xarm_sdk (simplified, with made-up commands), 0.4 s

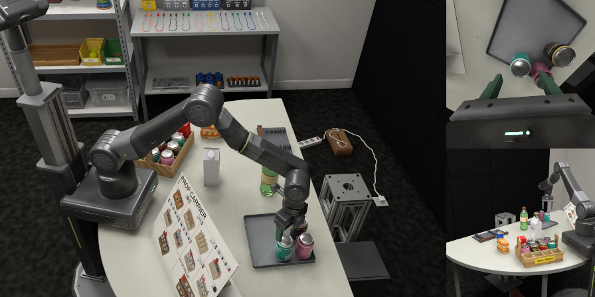R 715 -79 153, 0 0 -100, 60 80 0, 75. Base. Camera 649 -879 1184, -15 74 -65, 98 22 2
arm.set_servo_cartesian([714.8, -78.8, 153.3, -180.0, 0.0, 143.5])
arm.set_gripper_position(582)
base.move(0.0, 0.0, 0.0)

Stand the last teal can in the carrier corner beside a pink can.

arm.set_servo_cartesian([714.8, -78.8, 109.1, -179.9, -0.1, 143.5])
base.move(0.0, -0.1, 0.0)
